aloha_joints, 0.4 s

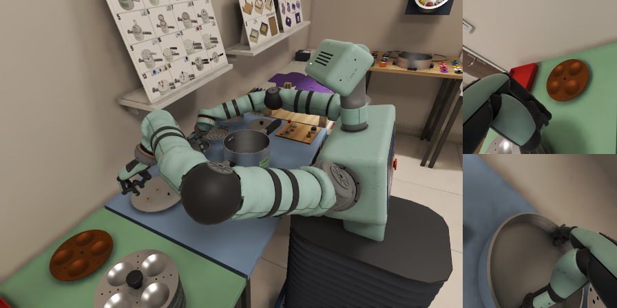R joints 102 28 -94 48 -122 66 -138, 721 -85 12, -9 1 -100, 99 -14 -9, 81, tips 7 -12 99, 17 109 90, 3 104 93. L joints 143 90 -122 109 -131 99 -118, 532 391 217, 0 0 -100, -64 -77 0, 0, tips 18 -37 68, 15 -40 104, 5 -37 63. Torso joints 165. Base. Camera 29 708 685, 44 -70 -56, -86 -50 -5
[2.491, 1.566, -2.127, 1.899, -2.295, 1.721, -2.066, 0.00, 0.018, -0.037, 0.068, 0.015, -0.040, 0.104, 0.005, -0.037, 0.063, 1.772, 0.486, -1.633, 0.846, -2.125, 1.153, -2.411, 1.00, 0.007, -0.012, 0.099, 0.017, 0.109, 0.090, 0.003, 0.104, 0.093, 0.165, 0.000, 0.000, 0.000]

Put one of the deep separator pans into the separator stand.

[2.491, 1.563, -2.126, 1.895, -2.293, 1.722, -2.068, 0.00, 0.018, -0.037, 0.068, 0.014, -0.040, 0.104, 0.005, -0.037, 0.063, 1.766, 0.484, -1.631, 0.847, -2.114, 1.158, -2.423, 1.00, 0.019, -0.050, 0.060, 0.019, 0.114, 0.086, 0.003, 0.134, 0.070, 0.164, 0.000, 0.000, 0.000]
